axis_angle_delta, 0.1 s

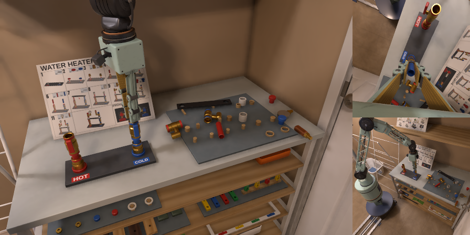R 709 -73 186, 0 0 -100, 53 85 0, 20. Base. Camera 137 -496 623, 75 35 -55, 40 -92 -4

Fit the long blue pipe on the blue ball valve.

position: 0.0 0.0 -1.2; rotation: -0.10 -0.99 0.04 0.2; gripper: 0.0
base: 0.0 0.0 0.0
